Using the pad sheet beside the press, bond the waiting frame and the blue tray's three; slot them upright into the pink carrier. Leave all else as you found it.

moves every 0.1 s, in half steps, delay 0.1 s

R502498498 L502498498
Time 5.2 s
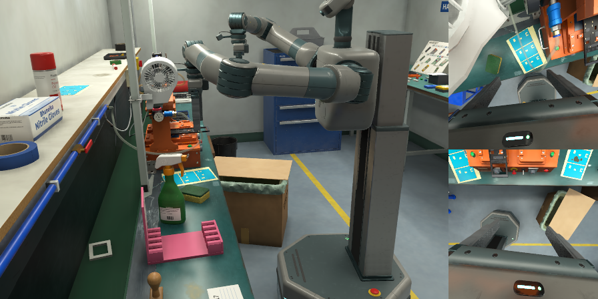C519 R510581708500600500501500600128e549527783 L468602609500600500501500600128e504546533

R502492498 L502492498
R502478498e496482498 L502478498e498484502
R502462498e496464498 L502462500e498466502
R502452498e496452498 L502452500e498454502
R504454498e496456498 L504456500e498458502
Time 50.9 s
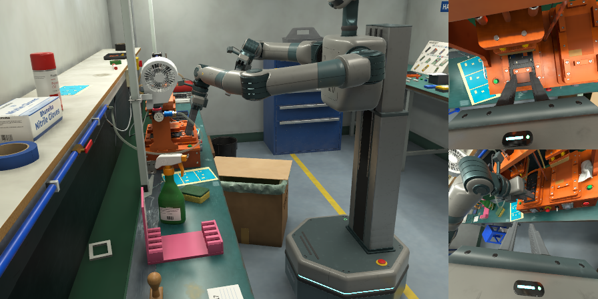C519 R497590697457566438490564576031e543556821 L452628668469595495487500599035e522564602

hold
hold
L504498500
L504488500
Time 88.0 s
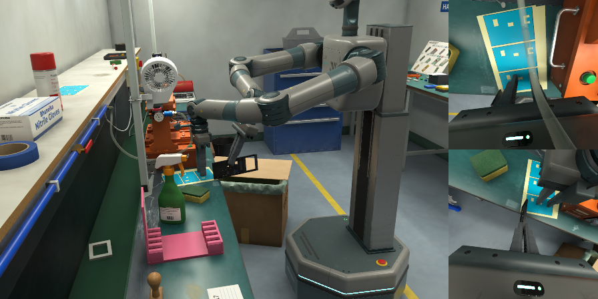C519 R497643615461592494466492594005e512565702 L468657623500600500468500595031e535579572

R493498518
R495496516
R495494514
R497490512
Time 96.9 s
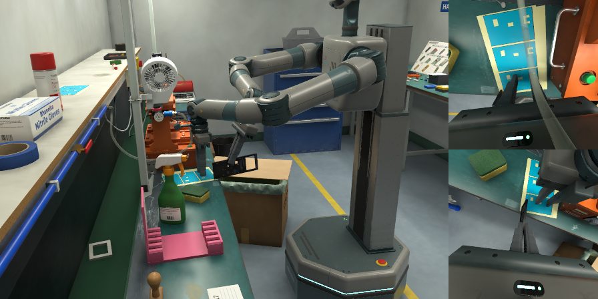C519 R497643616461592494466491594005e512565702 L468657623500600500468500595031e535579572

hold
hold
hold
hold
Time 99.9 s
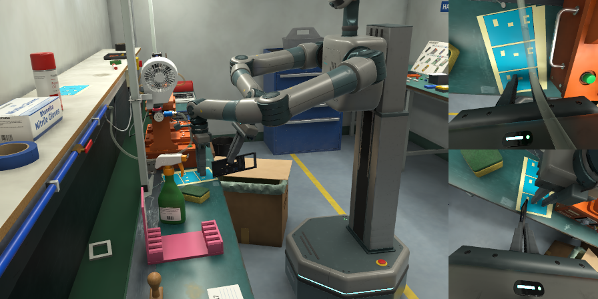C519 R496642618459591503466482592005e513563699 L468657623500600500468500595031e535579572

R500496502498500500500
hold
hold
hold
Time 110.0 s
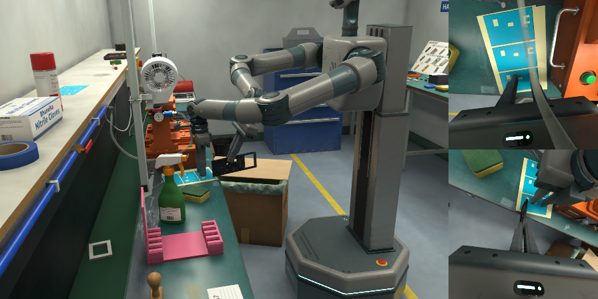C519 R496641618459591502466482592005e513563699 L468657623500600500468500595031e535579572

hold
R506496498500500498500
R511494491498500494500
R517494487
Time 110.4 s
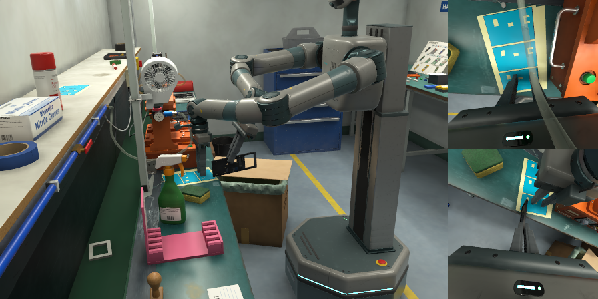C519 R496641618459591502466483592005e513563699 L468657623500600500468500595031e535579572

R517500487
R513504489498500498500
R508508493
R504510500
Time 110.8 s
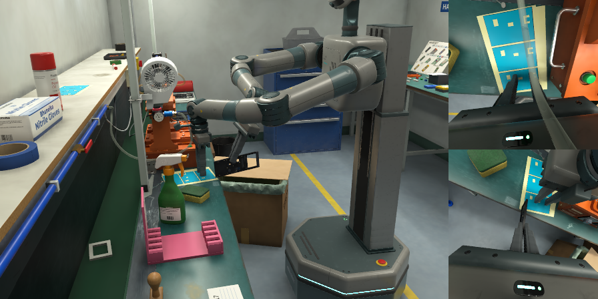C519 R499641615461592501465484592005e514563697 L468657623500600500468500595031e535579572

hold
R500506506
R497502508
R497502512502500500500
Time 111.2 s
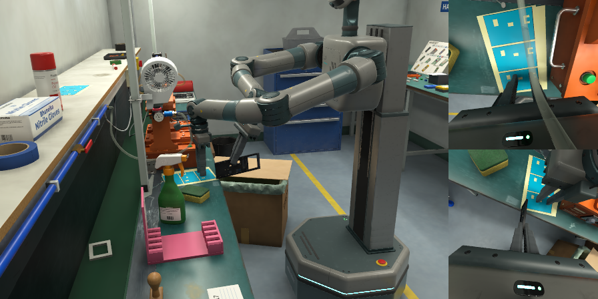C519 R499642615461592500465485593005e514564697 L468657623500600500468500595031e535579572

R495502514504502500500
R495502514506500502500e502494494
R495500514506500502500
R495500514506500502500
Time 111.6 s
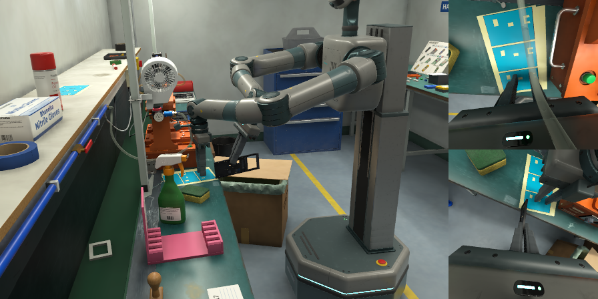C519 R499643616461592501465484592005e514564698 L468657623500600500468500595031e535579572

R495498514506502502500
R495496514
R497492512
R497488512
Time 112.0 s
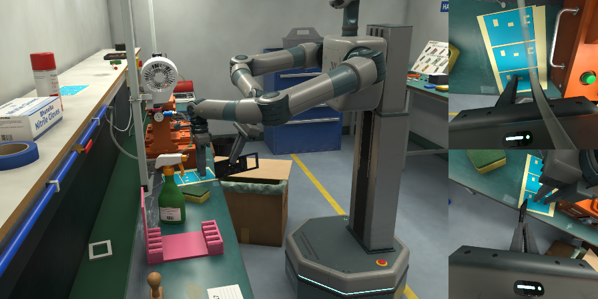C519 R498643617460592502464483592005e513563699 L468657623500600500468500595031e535579572

R497488510502504500500
R497490510
hold
hold
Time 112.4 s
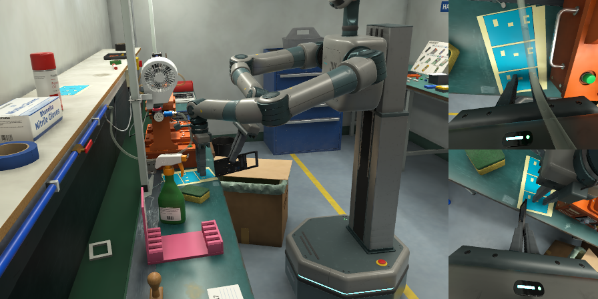C519 R498641618460592501464483592005e513562700 L468657623500600500468500595031e535579572

hold
hold
hold
hold
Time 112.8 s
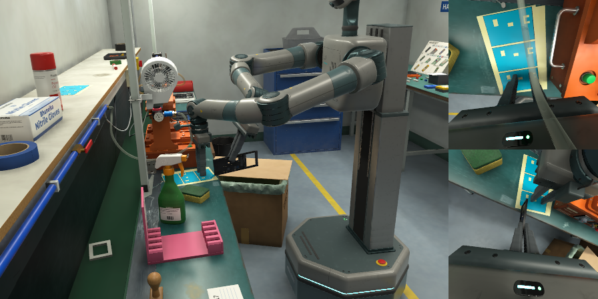C519 R498641619460592504466481592005e513562699 L468657623500600500468500595031e535579572

hold
hold
hold
hold
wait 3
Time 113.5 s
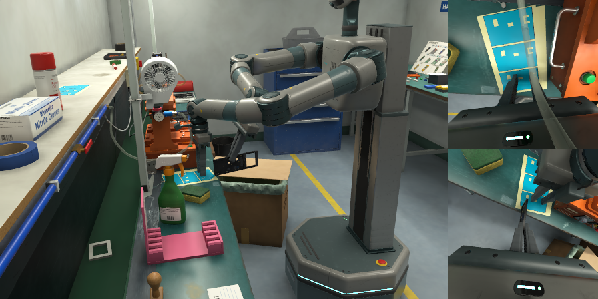C519 R498641619460592503465482592005e513562699 L468657623500600500468500595031e535579572

hold
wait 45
R503498492
R505498484498502500500
R503500478496502500500
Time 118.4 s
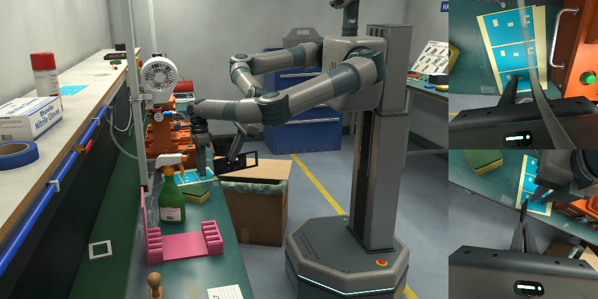C519 R498641618460592503466482592005e513562699 L468657623500600500468500595031e535579572

R496502476494502498500
R487502479
R479504483
R477506490
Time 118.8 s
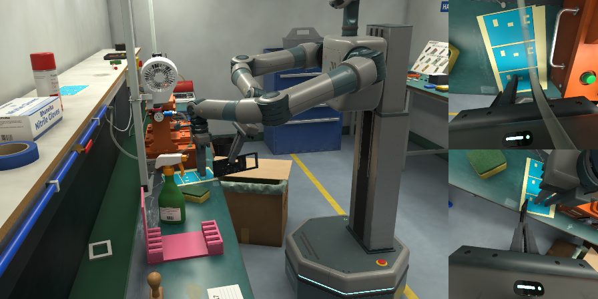C519 R497641614461592502466484593005e514563697 L468657623500600500468500595031e535579572

R480508493
R488508497
R494506500
R496504504
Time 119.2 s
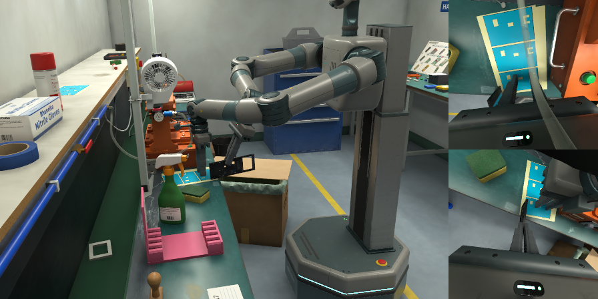C519 R494642613461592501466484593005e515564696 L468657623500600500468500595031e535579572

R497502508
R497500510
R497500512502500502500
R495500514504500502500
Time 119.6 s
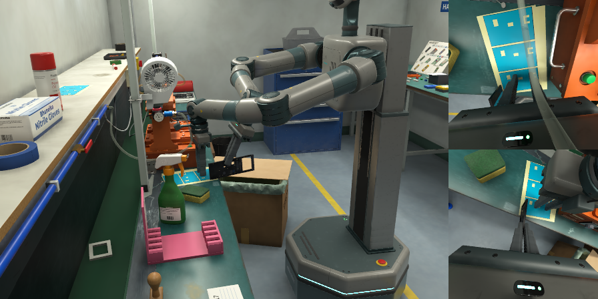C519 R494643614461592501466485593005e515564696 L468657623500600500468500595031e535579572

R495498514
R495498514
R495498516
R495494514
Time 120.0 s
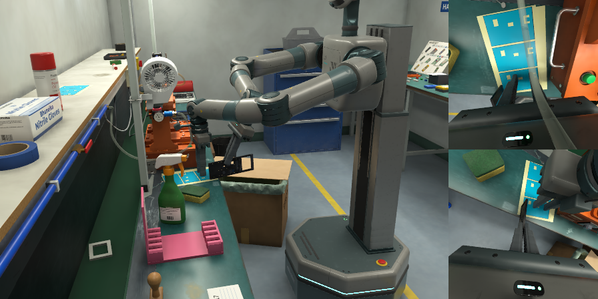C519 R493643615460592501465484592005e514564697 L468657623500600500468500595031e535579572

R497490512e500486498
R497488510e502486494
R497488510
hold
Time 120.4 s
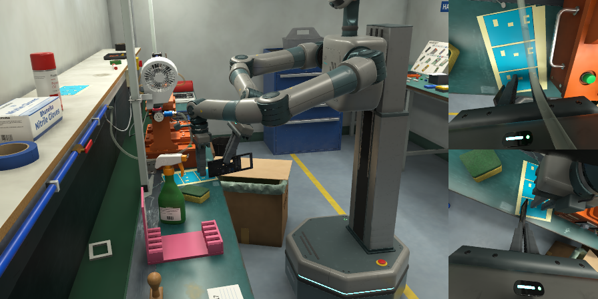C519 R492642617460592502466483593005e513563699 L468657623500600500468500595031e535579572

hold
R500496502
hold
hold
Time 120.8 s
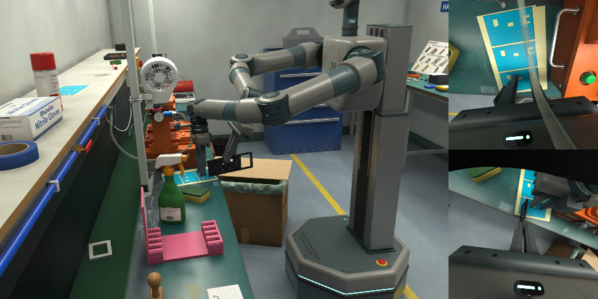C519 R492641617460592503466482593005e514562698 L468657623500600500468500595031e535579572

hold
hold
hold
hold
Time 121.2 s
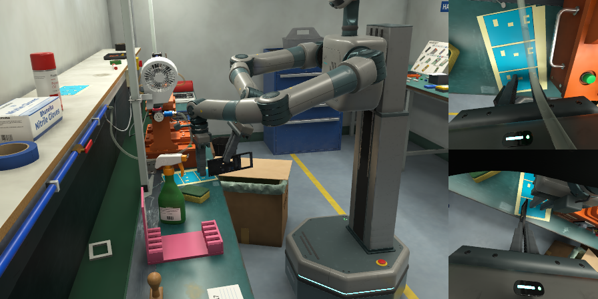C519 R492641617460592503466483593005e514562698 L468657623500600500468500595031e535579572

hold
hold
hold
hold
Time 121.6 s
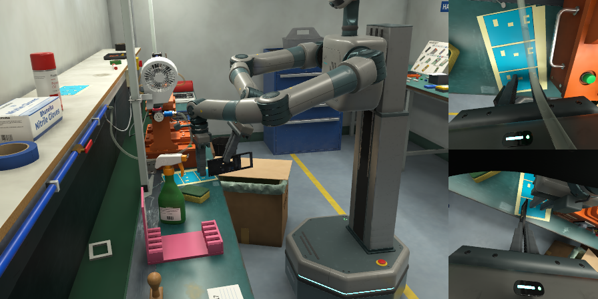C519 R492641617460592503466483593005e514562698 L468657623500600500468500595031e535579572

hold
hold
hold
hold
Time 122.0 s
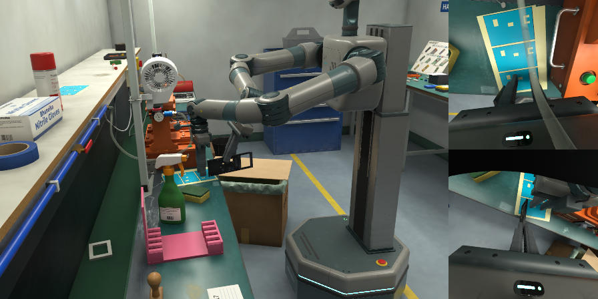C519 R492641617460592503466483593005e514562698 L468657623500600500468500595031e535579572

hold
hold
hold
hold
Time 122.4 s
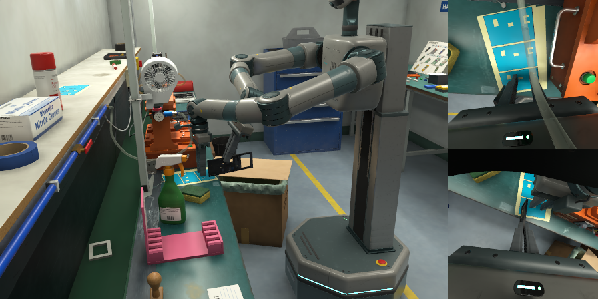C519 R492641617460592503466483593005e514562698 L468657623500600500468500595031e535579572

hold
hold
hold
hold
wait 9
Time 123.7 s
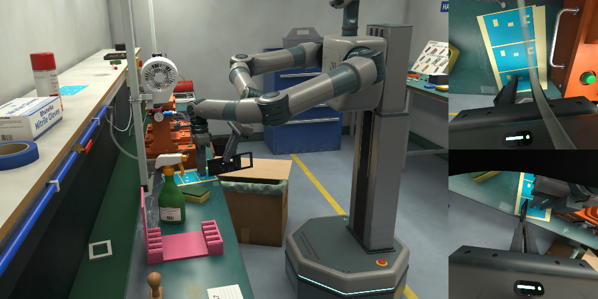C519 R492641617460592503466483593005e514562698 L468657623500600500468500595031e535579572

hold
hold
hold
hold
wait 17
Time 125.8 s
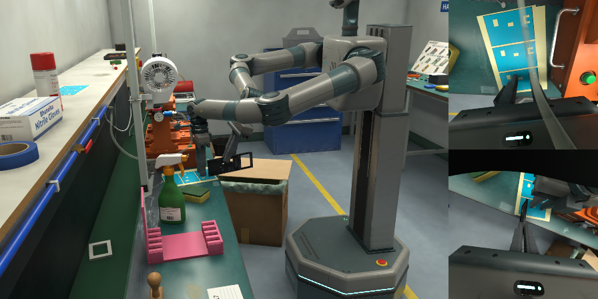C519 R492641617460592503466483593005e514562698 L468657623500600500468500595031e535579572

hold
hold
hold
hold
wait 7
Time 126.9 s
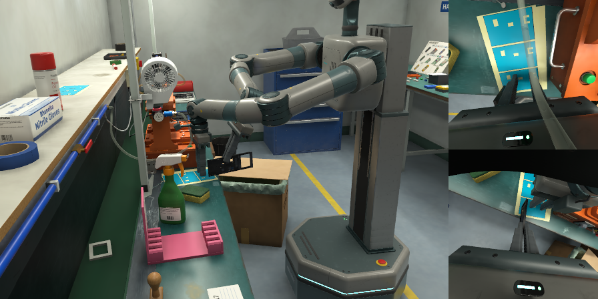C519 R492641617460592503466483593005e514562698 L468657623500600500468500595031e535579572

hold
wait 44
R504498494500498496500
R505496486499498492500
R509500481497498492500
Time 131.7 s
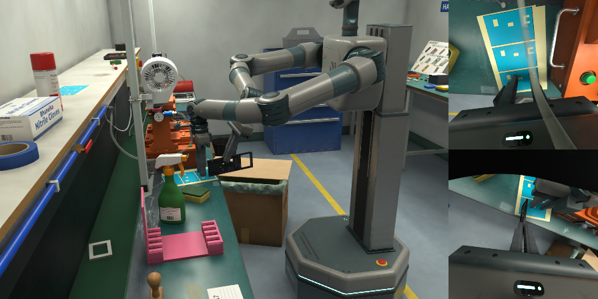C519 R493641616461592503466483592005e514562698 L468657623500600500468500595031e535579572

R509504481498500494500
R507508487
R506508494
R502508498
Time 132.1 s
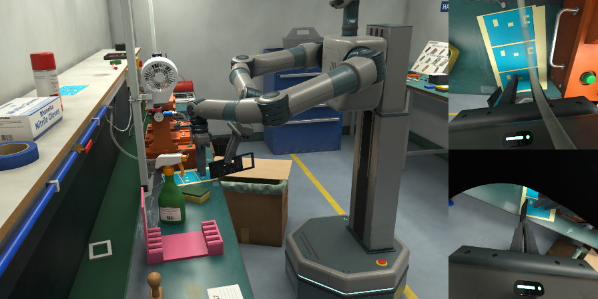C519 R494641613464593502465485592005e514563696 L468657623500600500468500595031e535579572

R500508502
R500506502
hold
hold
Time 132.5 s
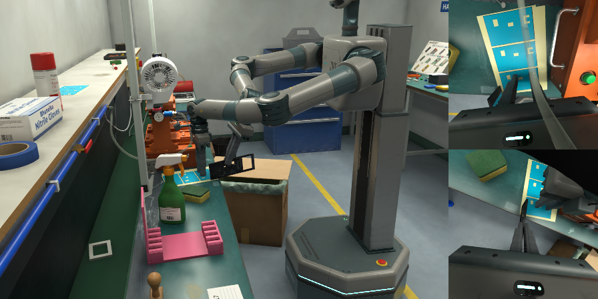C519 R494642613463593501465485593005e515564696 L468657623500600500468500595031e535579572

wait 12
R498502506
R499502510
R497500512502500498500
R495500516504500500500
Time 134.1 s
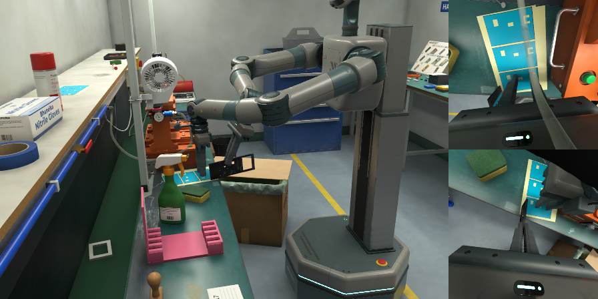C519 R494642613463593501465485592005e514564696 L468657623500600500468500595031e535579572

R495500516506500500500
R495500516
R495500514
R495498514
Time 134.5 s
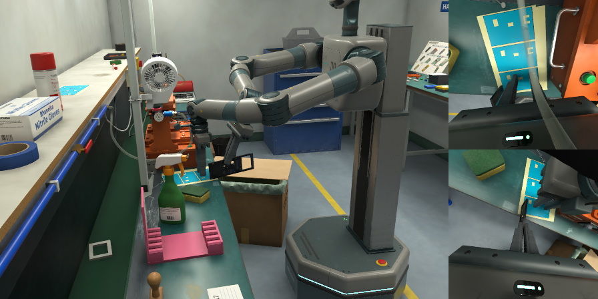C519 R493642615463593502464484592005e514564697 L468657623500600500468500595031e535579572

R495496514
R497492512
R497488512
R499486510
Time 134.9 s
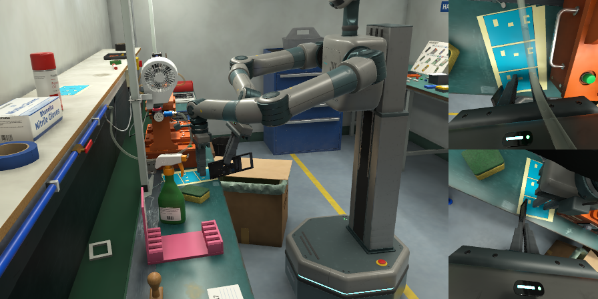C519 R493642616464593501463485592005e513563699 L468657623500600500468500595031e535579572

hold
hold
R500498500498500500500
R500498502
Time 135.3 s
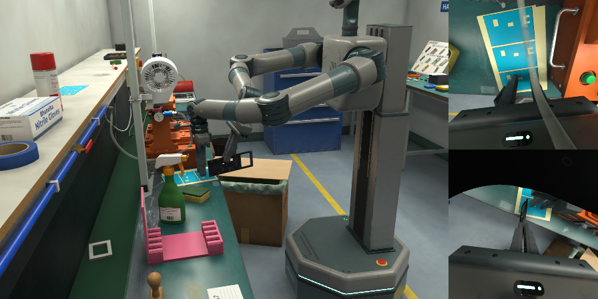C519 R493641617464593503465483592005e513562698 L468657623500600500468500595031e535579572

hold
hold
hold
hold
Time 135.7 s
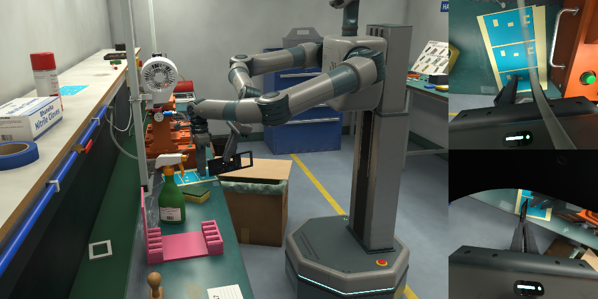C519 R493641617463593503465484592005e513562699 L468657623500600500468500595031e535579572

hold
hold
hold
hold
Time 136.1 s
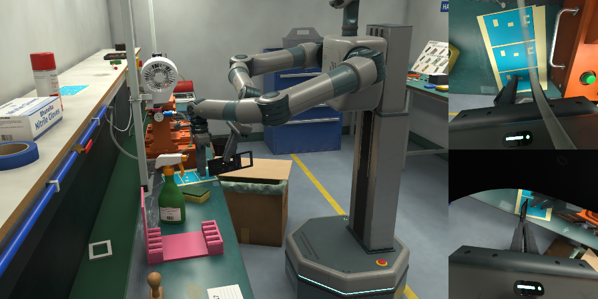C519 R493641617463593503465484592005e513562699 L468657623500600500468500595031e535579572

hold
hold
hold
hold
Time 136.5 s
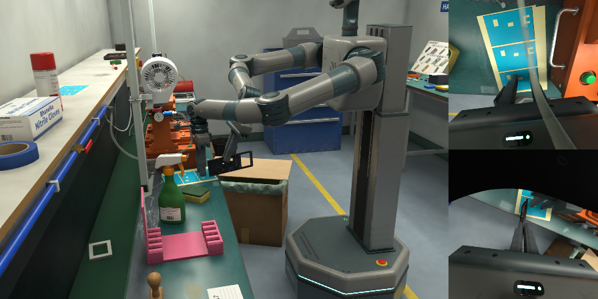C519 R493641617463593503465484592005e513562699 L468657623500600500468500595031e535579572

hold
hold
hold
hold
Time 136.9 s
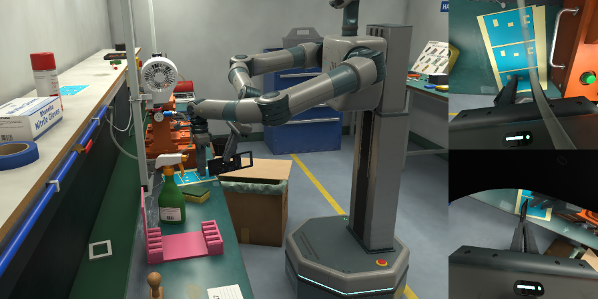C519 R493641617463593503465484592005e513562699 L468657623500600500468500595031e535579572

hold
hold
hold
hold
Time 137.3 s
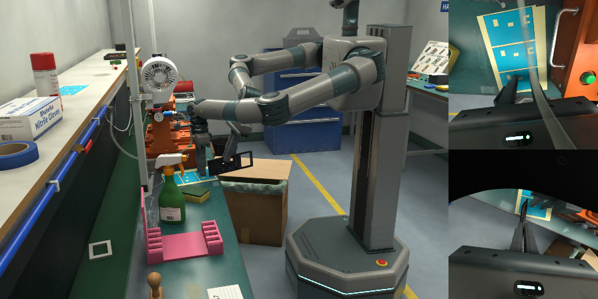C519 R493641617463593503465484592005e513562699 L468657623500600500468500595031e535579572

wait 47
R508498495500500498500
R515498491502502498500
R523500486500502496500
R527502488
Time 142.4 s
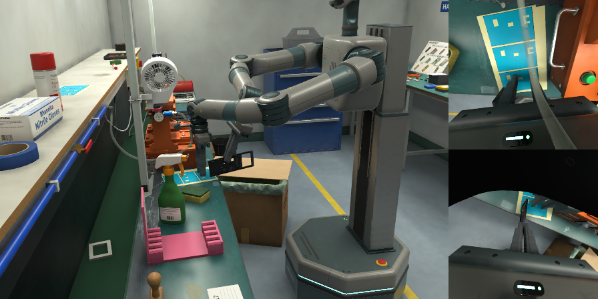C519 R494640616464593503465484592005e514562698 L468657623500600500468500595031e535579572

R524506492
R516508497
R508510501
R502508502
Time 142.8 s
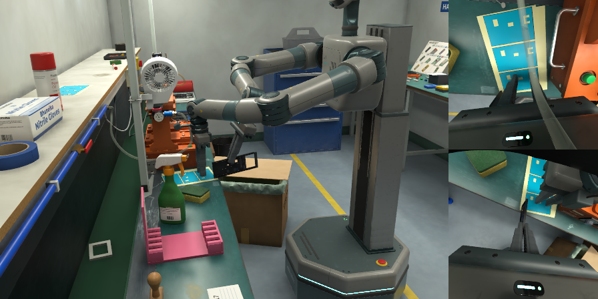C519 R497642615465594503465484592005e514563696 L468657623500600500468500595031e535579572

R500506502
R500502502
hold
hold
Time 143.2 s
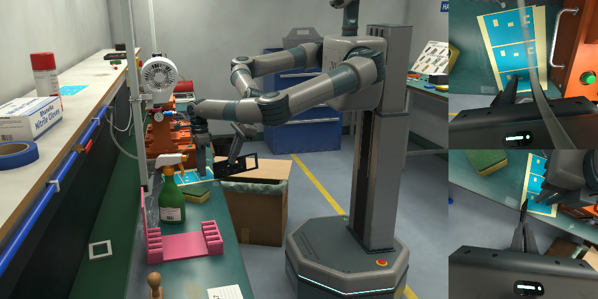C519 R497642615465594503465484592005e515564696 L468657623500600500468500595031e535579572

hold
hold
hold
hold
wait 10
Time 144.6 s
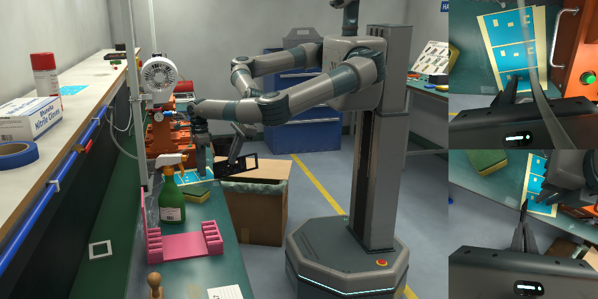C519 R497642615465594503465484592005e514564696 L468657623500600500468500595031e535579572

hold
hold
hold
hold
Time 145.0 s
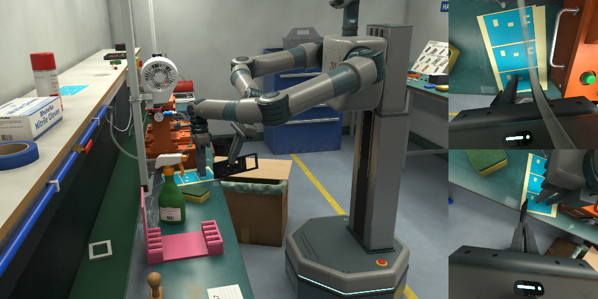C519 R497642615465594503465484592005e514564696 L468657623500600500468500595031e535579572

hold
hold
hold
hold
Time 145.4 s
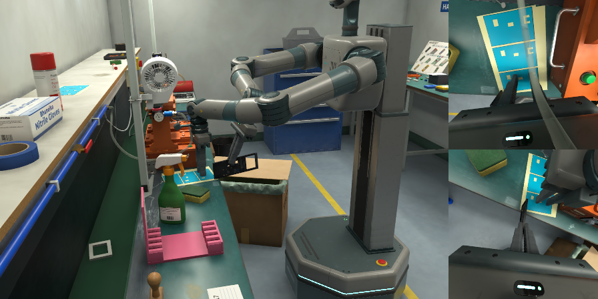C519 R497642615465594503465484592005e514564696 L468657623500600500468500595031e535579572

hold
hold
hold
hold
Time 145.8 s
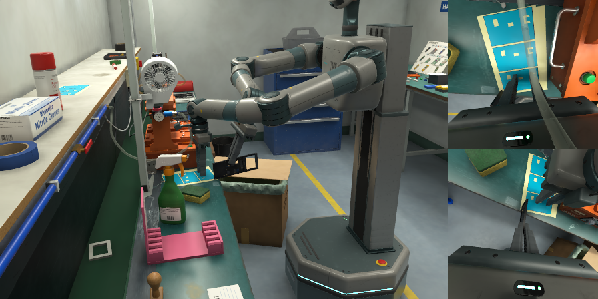C519 R497642615465594503465484592005e514564696 L468657623500600500468500595031e535579572

hold
R502502506
R505502510
R503502514502500500500e497492508
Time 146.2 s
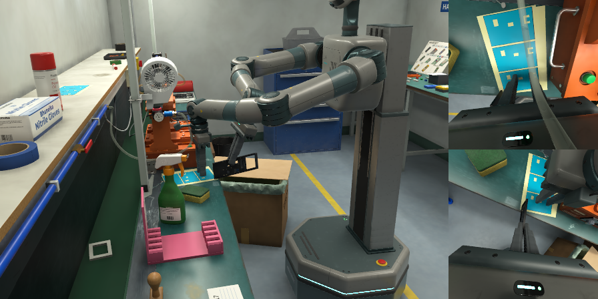C519 R497642615465593502465484592005e514564697 L468657623500600500468500595031e535579572

R503500518504500500500e498494502
R499500516506500502500e500494500
R497498514506500502500
R495498516506500502500
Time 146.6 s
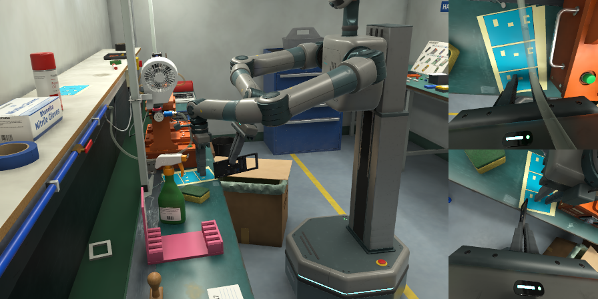C519 R498643617464593503464483592005e514563697 L468657623500600500468500595031e535579572

R495498516506502502500
R495496514
R495492510
R496488502
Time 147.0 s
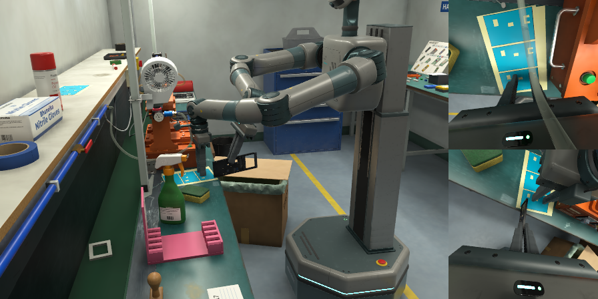C519 R497642619464593506465481592005e514563698 L468657623500600500468500595031e535579572

R496488498
R492488499
R492488499
R490488499
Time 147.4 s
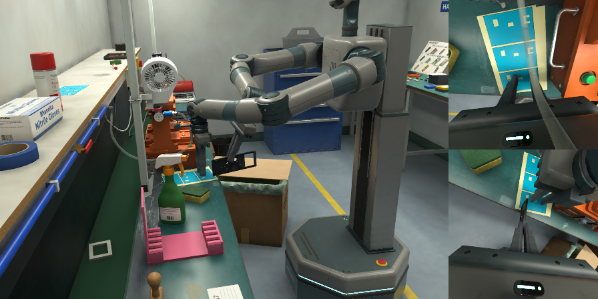C519 R496641618464593506465480592005e514562697 L468657623500600500468500595031e535579572

R492490499498500500500
R492492501
hold
hold
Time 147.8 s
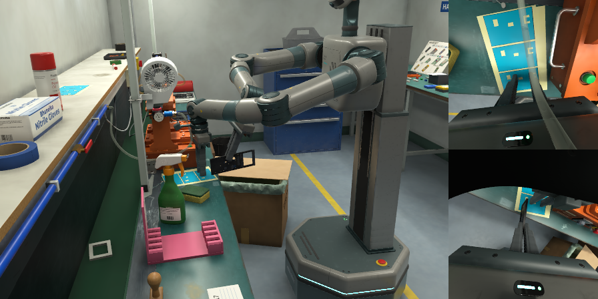C519 R495639618464593506465481592005e514561697 L468657623500600500468500595031e535579572

hold
hold
hold
hold
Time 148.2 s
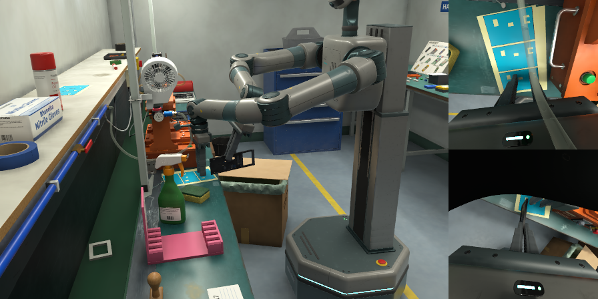C519 R495639618464593506465481592005e514561698 L468657623500600500468500595031e535579572

hold
hold
hold
hold
